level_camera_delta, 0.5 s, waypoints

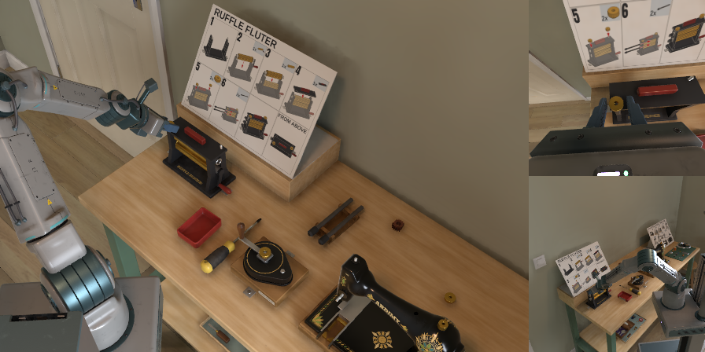R -251 1156 1188, 47 72 51, 74 0 -68, 35. Base. Camera 1305, 0 75 66, 100 0 0

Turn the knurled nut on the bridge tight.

R501500501452500545500 B500500500
